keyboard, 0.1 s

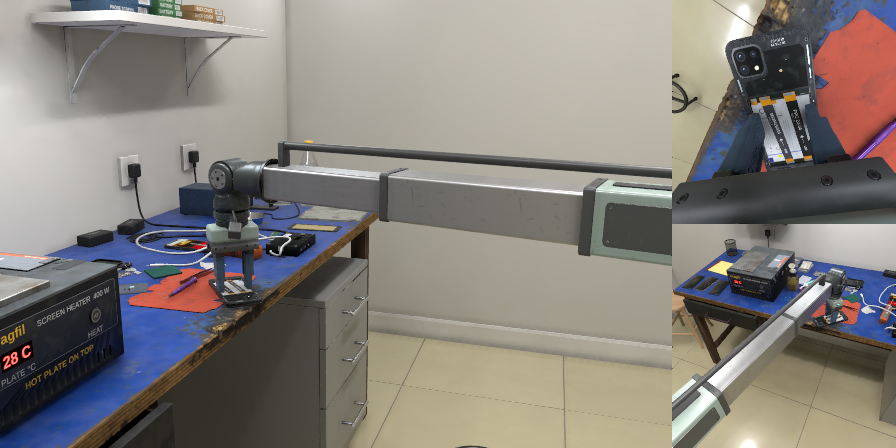R -206 415 1244, 0 100 0, -92 0 -39, 46. Camera 437, 0 23 97, 100 0 0

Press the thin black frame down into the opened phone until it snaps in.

> f3
